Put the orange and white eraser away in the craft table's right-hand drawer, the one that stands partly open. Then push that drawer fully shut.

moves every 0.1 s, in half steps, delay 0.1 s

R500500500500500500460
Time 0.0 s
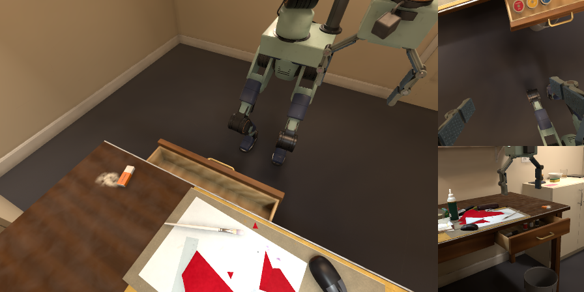C552 R580572351500600499411500546138e577481436

R492502500500500500460
R478506498498498501460
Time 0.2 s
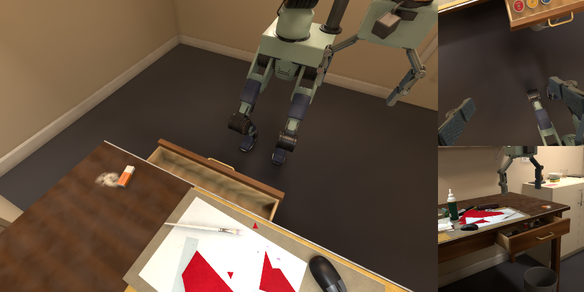C552 R580572351500600499411500546133e577481436

R456512495495498503460
R433516493491496503460
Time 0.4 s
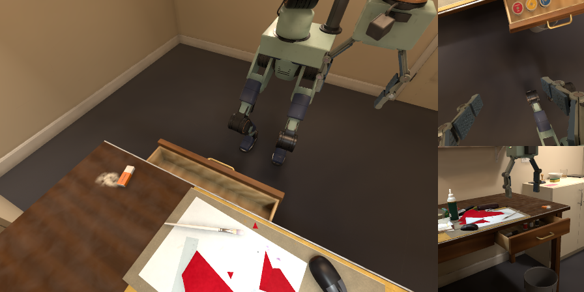C552 R577573350500600498411500546108e576481436

R415522491489496503460
R403526490489496503461
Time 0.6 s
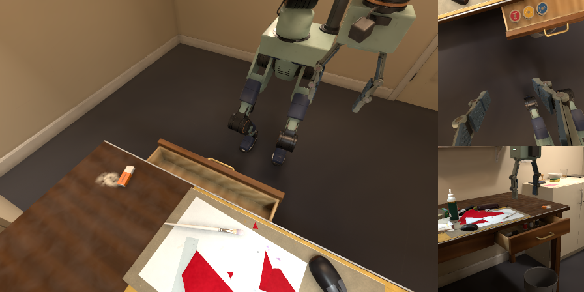C552 R568575349498600495410501544079e574480436

R397528488488494505500
R397528488486494504500
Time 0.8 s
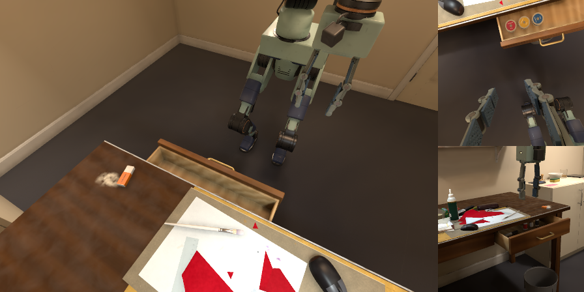C552 R557578348497600490410502543050e571480437

R397528488486494504500
R395528488486494506500
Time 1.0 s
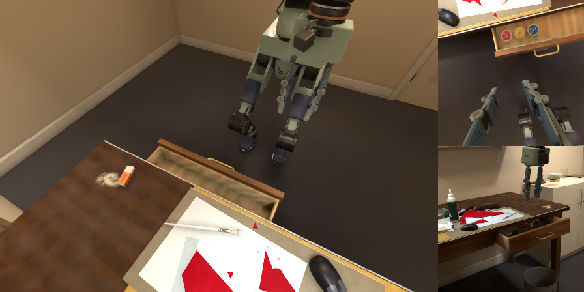C552 R543582347496599484408503540047e566481436

R397528488486494506500
R399526489486496506500
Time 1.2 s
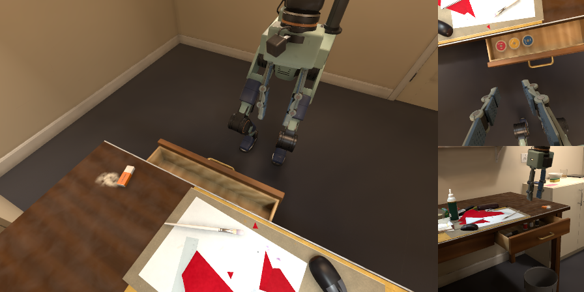C552 R535584346495598480408503538047e564482436

R397526488488496505500
R397526488488494505500
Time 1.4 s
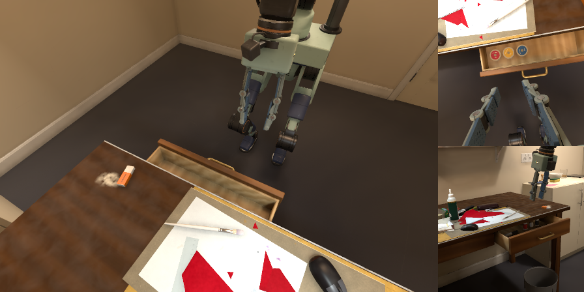C552 R524587344493597476407503536047e560483435

R397528488486494506500
R399528489486494506500
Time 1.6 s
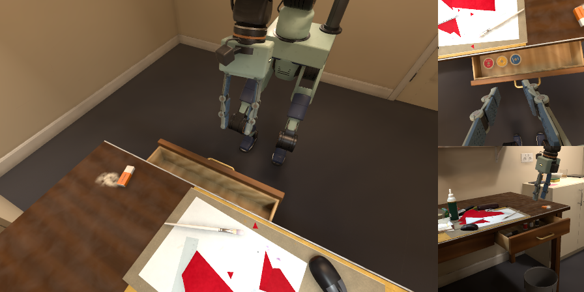C552 R510591343492595470406503533047e552486433

R397528490486494504500
R399528489486496504500
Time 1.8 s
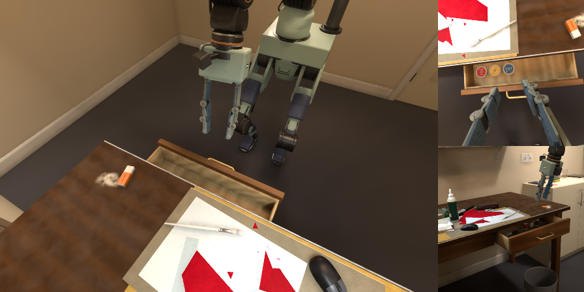C552 R498594342491593465405503531047e545489433

R397526488486496506500
R397526488486494506500
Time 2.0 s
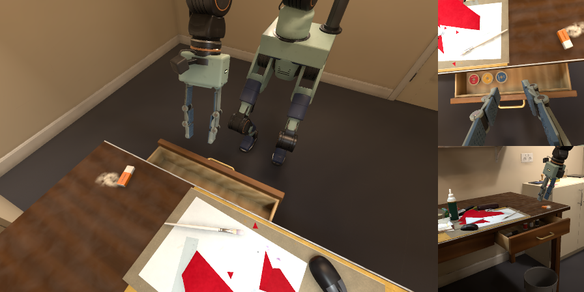C552 R490596341490592462405502530047e541491432

R399526489486494504500
R397528488486496504500
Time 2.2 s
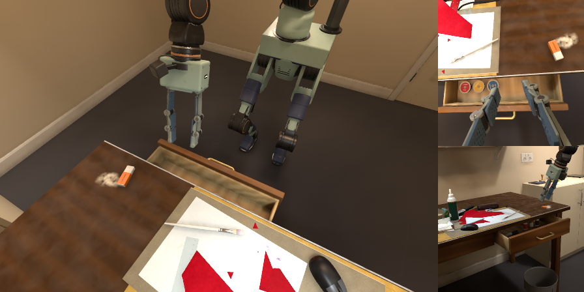C552 R476599339490589456404502527047e530498433

R400528487486496504500
R400526487486494506500
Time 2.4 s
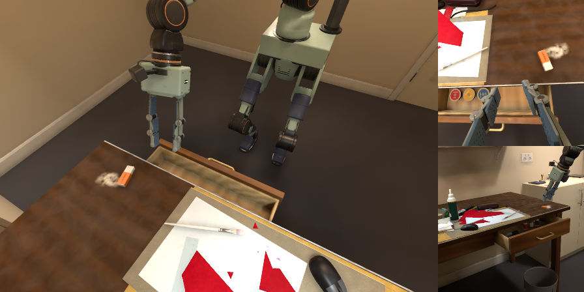C552 R465603338489587452403502525047e522505433

R405524488486494506500
R411524490486496504500
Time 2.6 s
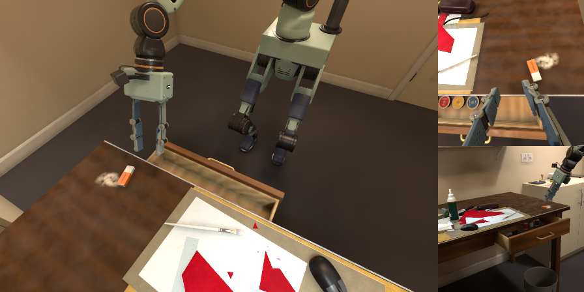C552 R454605337489584448403501522047e515512434

R429518492489498503500
R454512493493498504500
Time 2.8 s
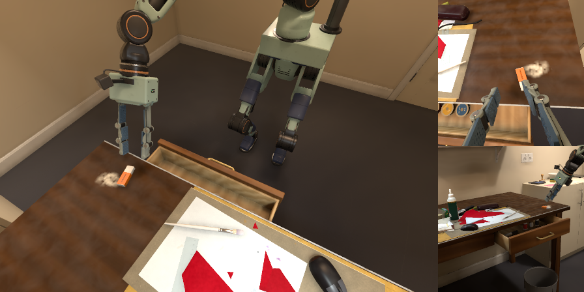C552 R446608336489582444402501521047e510519435

R476506495
R490504499
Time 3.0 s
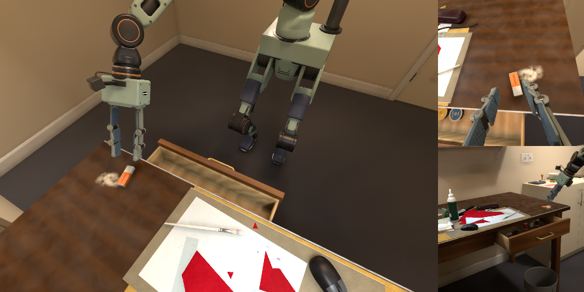C552 R443608335488581443402500520047e508522435

hold
hold
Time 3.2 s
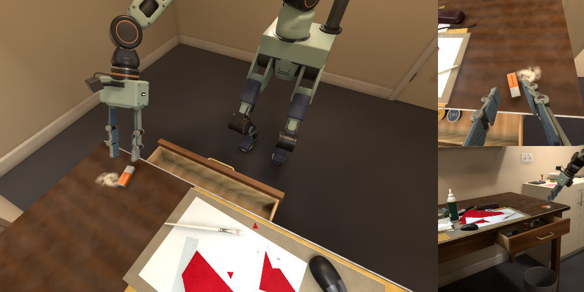C552 R442608335488581443402500521047e508522435

hold
hold
R498510493
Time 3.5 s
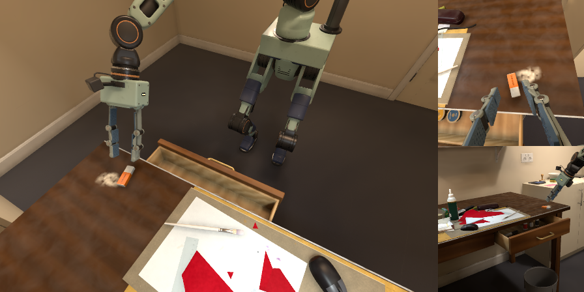C552 R442608335488581443402500521047e508522435

R496522486
R494536479
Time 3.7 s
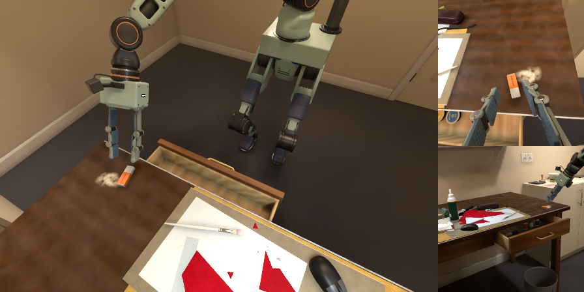C552 R442610334488581443402500521047e508523434

R491542474
R492540477
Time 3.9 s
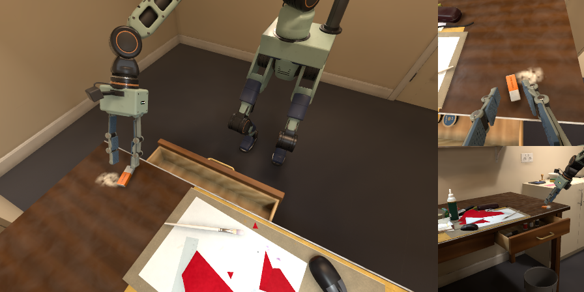C552 R441614332488581443402500521047e507527432

R495532482
R498522487
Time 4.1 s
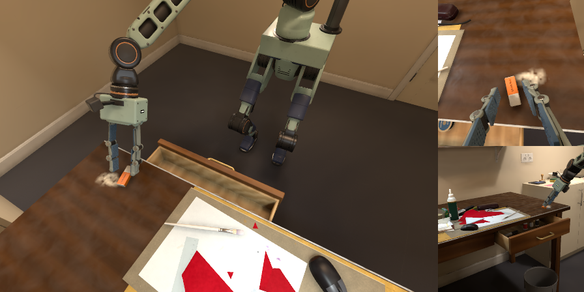C552 R440618330488581443402500520047e507532429

R499518489
R500512494
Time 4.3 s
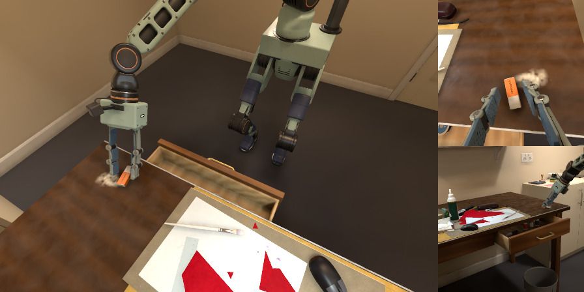C552 R440620328488581443402500520047e506535428

hold
hold
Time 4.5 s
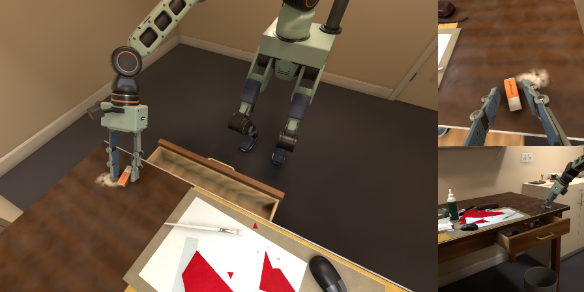C552 R440621328488581443402500521047e506536427

R500500500500502500460
R500500500500502500460
R500500500500500500460
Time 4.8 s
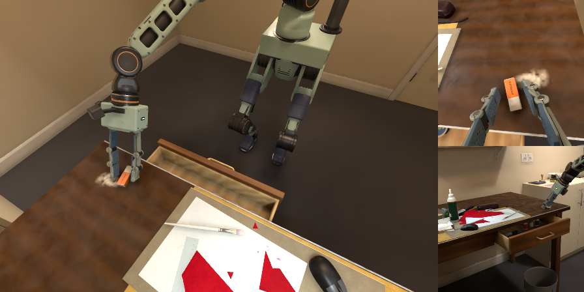C552 R440621328487581443402500521045e506536427

R498500501500500500460
hold
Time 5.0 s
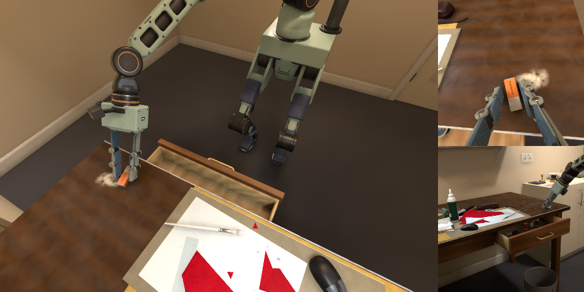C552 R440621328487581443402500521022e506536427

R500500500
R500498500
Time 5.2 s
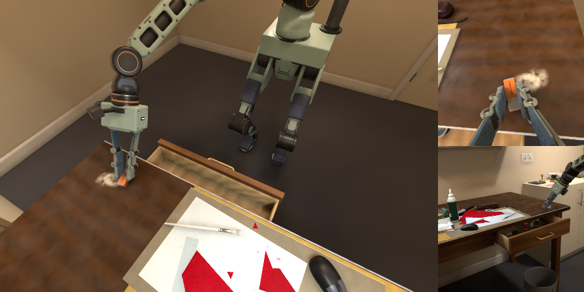C552 R440621328487581443402500521021e506536427

R501486502
R501472504
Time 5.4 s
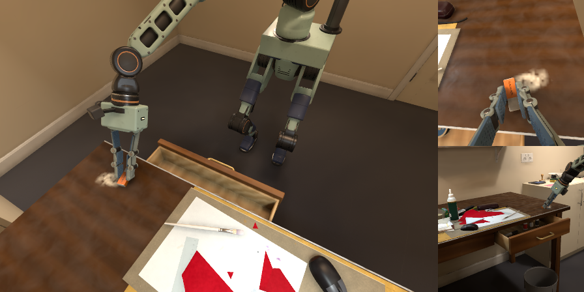C552 R440621328487581443402500521021e506536427

R503456509500504500500
R511452514500508500500
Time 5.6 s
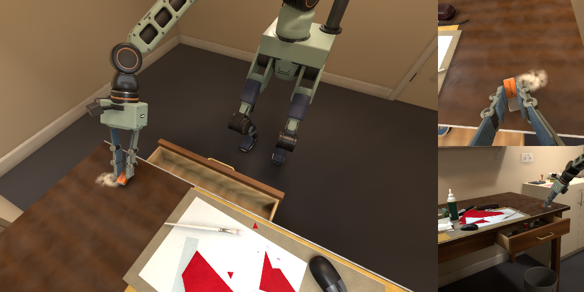C552 R440618328487581443402500521021e507534428

R525462522500510500500
R541484529501510498500
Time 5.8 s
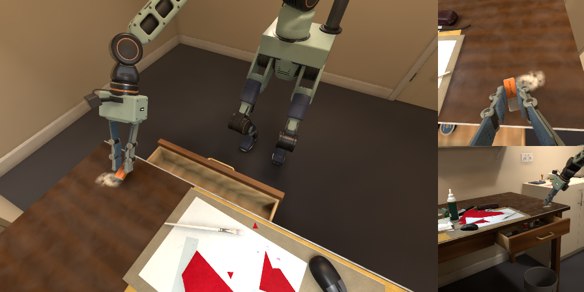C552 R441613330485581443403500524021e508528430

R562500537501510498500
R578506546502514499500
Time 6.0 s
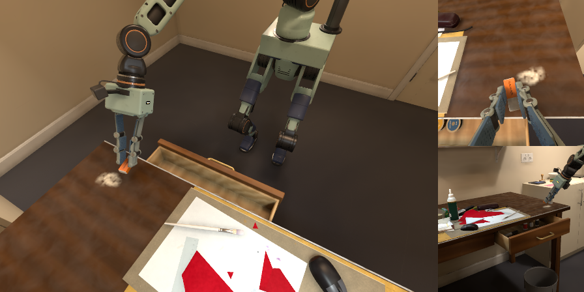C552 R447611334483581443404500529021e512516434

R586508553502516501500
R585508552502516499500
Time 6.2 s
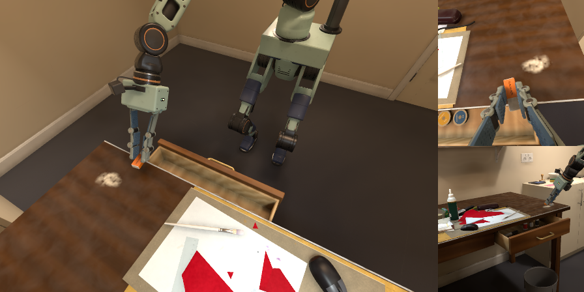C552 R454612338480581444406500533021e515511435

R580510547502514499500
R570508540502512499500
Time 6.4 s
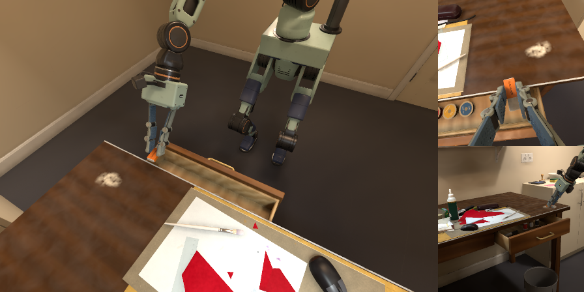C552 R463613344476581446408500539021e520503437

R550508529502508499500
R534506520501506498500
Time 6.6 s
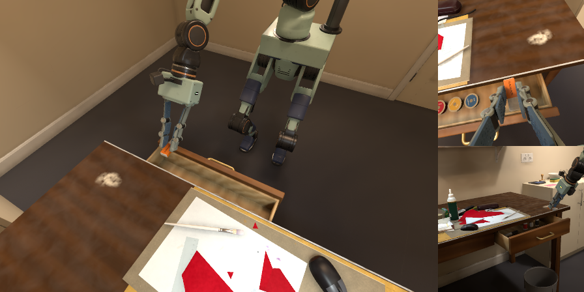C552 R472614349474581447410500544021e527497439

R516502511
R506500502
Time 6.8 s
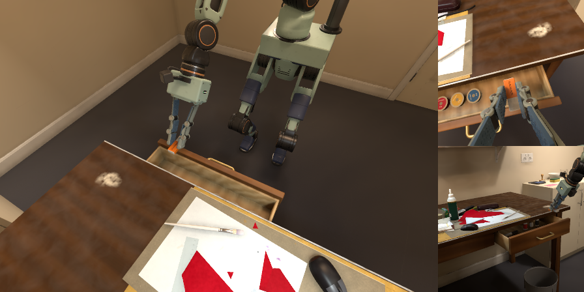C552 R475614351473581448411500546021e528496439

hold
hold
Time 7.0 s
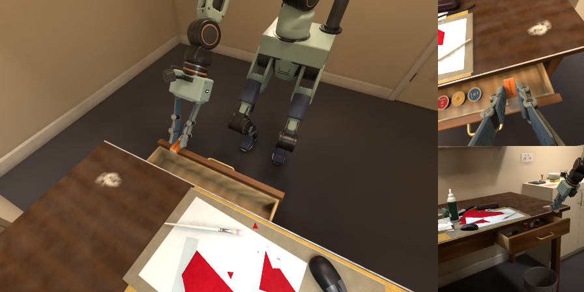C552 R475614351473581448411500546021e528496439

R497510495
R493524489
